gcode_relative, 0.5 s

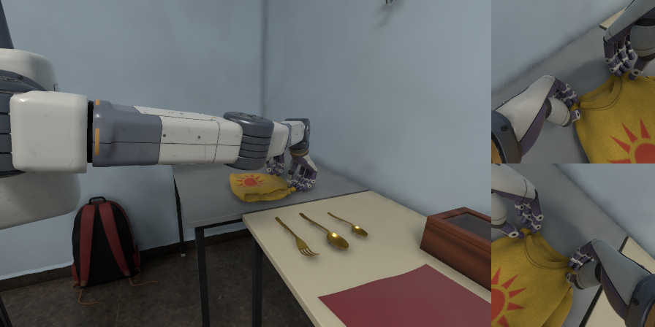R 746 -40 801, -24 19 -95, 97 2 -24, 12, tips 15 33 125, 21 61 125, 4 59 125, -12 59 122, -28 61 109. L 775 93 800, -11 -19 -98, -94 33 4, 14, tips 15 -33 124, 21 -61 125, 4 -62 125, -13 -59 122, -28 -62 109. Camera 144 -613 1142, 54 78 -31, 82 -57 0

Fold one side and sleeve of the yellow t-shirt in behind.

T1 G91 G1 X-3.4 Y-0.2 Z-0.8 A0.0 B0.0 C0.0 S0.3
T1 M100 (thumb) -0.1 7.6 0.2
T1 M100 (index) 0.0 -7.2 0.2
T1 M100 (middle) 0.0 -7.5 0.4
T1 M100 (ring) 0.0 -8.6 0.2
T1 M100 (little) 0.2 -7.6 0.1
T2 G91 G1 X-3.4 Y1.7 Z0.0 A0.0 B0.0 C0.0 S0.0
T2 M100 (thumb) 0.9 -3.6 0.0
T2 M100 (index) 0.0 7.6 0.3
T2 M100 (middle) 0.0 6.9 0.6
T2 M100 (ring) 0.0 7.5 0.1
T2 M100 (little) -0.3 9.7 0.2
